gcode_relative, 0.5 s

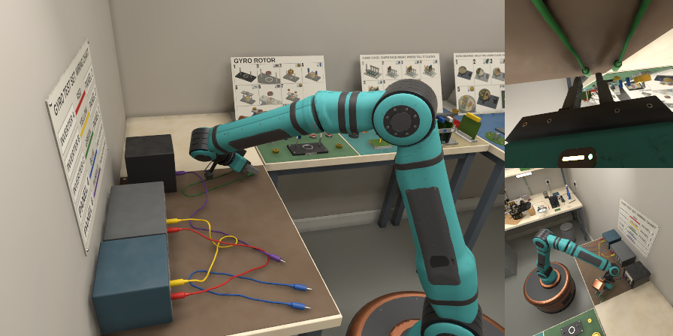R 585 -454 27, -65 -44 -62, 56 -83 0, 26. Base. Camera 638 604 663, -4 -86 -51, -100 3 4

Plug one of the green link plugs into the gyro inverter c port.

G91 G1 X-0.2 Y0.6 Z-3.6
